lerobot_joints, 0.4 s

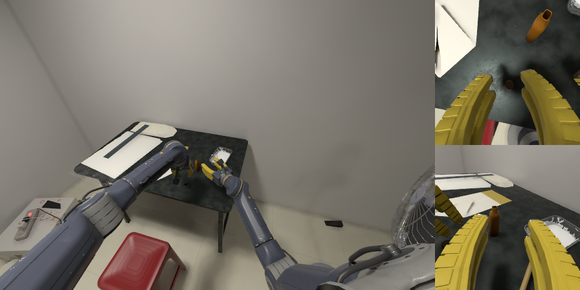R joints 13 5 0 86 -147 28 -42, 745 -231 107, 96 23 -17, 23 -97 0, 58. L joints 62 -4 -72 48 67 -78 54, 760 -92 80, 35 -13 -93, -34 -94 1, 42. Camera 101 -31 768, 74 -28 -62, -36 -93 0
{"right_j1.pos": 13.4, "right_j2.pos": 5.4, "right_j3.pos": 0.0, "right_j4.pos": 86.4, "right_j5.pos": -146.6, "right_j6.pos": 27.7, "right_j7.pos": -42.1, "right_grip.pos": 53, "left_j1.pos": 62.1, "left_j2.pos": -3.7, "left_j3.pos": -72.1, "left_j4.pos": 48.5, "left_j5.pos": 67.4, "left_j6.pos": -78.1, "left_j7.pos": 54.4, "left_grip.pos": 38}

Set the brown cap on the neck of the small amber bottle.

{"right_j1.pos": 13.4, "right_j2.pos": 5.4, "right_j3.pos": 0.0, "right_j4.pos": 86.5, "right_j5.pos": -146.7, "right_j6.pos": 27.9, "right_j7.pos": -42.0, "right_grip.pos": 52, "left_j1.pos": 61.5, "left_j2.pos": -5.3, "left_j3.pos": -72.3, "left_j4.pos": 44.7, "left_j5.pos": 66.0, "left_j6.pos": -75.4, "left_j7.pos": 52.1, "left_grip.pos": 37}
